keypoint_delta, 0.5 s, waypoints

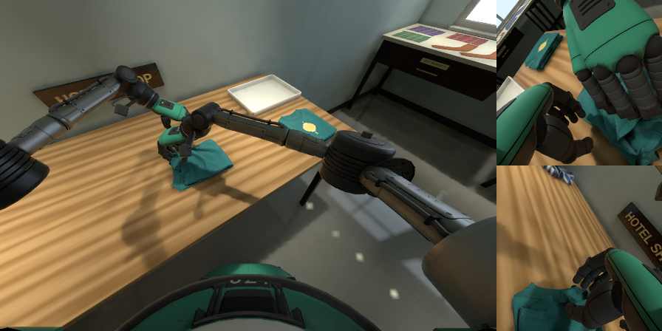R -238 425 346, -18 98 2, -97 -18 16, 30, tips 15 24 125, 21 69 125, 4 69 125, -12 70 122, -27 72 110. L -242 423 457, 0 100 1, -100 0 -4, 30, tips 15 -24 125, 21 -69 125, 4 -69 125, -13 -70 122, -28 -72 109. Base. Head 0 48. Camera 1322, 0 80 60, 100 0 0

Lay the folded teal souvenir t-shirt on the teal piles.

R545492502510500486517503530t500498500i500502500m500502500r500503500l500503500 L504492511495500496504499499t500502500i500497500m500498500r500498500l500497500 B500500500
